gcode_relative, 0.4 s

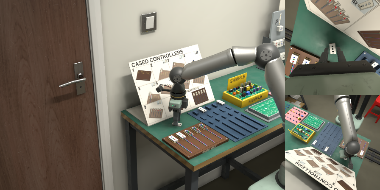R 523 229 20, 0 0 -100, 59 -81 0, 28. Camera -548 1130 857, 74 -50 -45, -56 -83 -2

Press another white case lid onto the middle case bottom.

G91 G1 X0.1 Y-0.3 Z-9.3
